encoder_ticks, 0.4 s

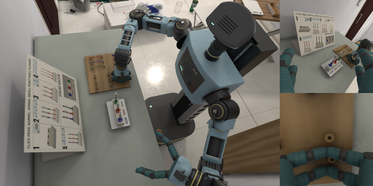R joints 70 48 -76 115 -102 94 72, 420 -154 2, 0 1 -100, -99 12 0, 0, tips 18 -6 108, 19 6 108, -19 6 109, -19 -6 109. L joints 21 45 37 117 -77 93 -91, 433 321 307, 61 -73 -30, -66 -68 32, 112, tips 19 66 131, 19 -66 131, -19 -66 131, -19 66 131. Torso joints 539. Base. Camera 556 362 875, -23 -41 -88, -96 27 12
2848,2593,1182,3356,886,3114,2866,0,18,-6,108,19,6,108,-19,6,109,-19,-6,109,2283,2561,2468,3381,1167,3107,1007,112,19,66,131,19,-66,131,-19,-66,131,-19,66,131,539,0,0,2048

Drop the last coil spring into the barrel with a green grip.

2860,2594,1193,3362,903,3129,2870,0,18,-4,108,19,3,107,-19,2,106,-19,-3,106,2283,2561,2468,3381,1167,3107,1008,112,19,66,131,19,-66,131,-19,-66,131,-19,66,131,539,0,0,2048
